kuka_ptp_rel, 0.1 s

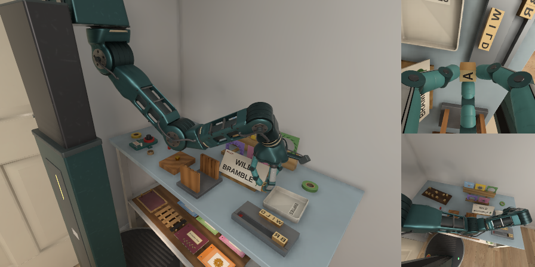R joints 81 44 76 33 -97 133, 224 -520 117, -1 3 -100, -92 38 2, 17, tips 0 -20 152, 17 10 153, -9 5 152. Torso joints 631. Camera -330 -689 538, 72 55 -42, 62 -79 2

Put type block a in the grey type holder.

PTP_REL {A1 1.71, A2 0.67, A3 -3.34, A4 -0.75, A5 3.09, A6 -0.43}
GRIP(2.3)
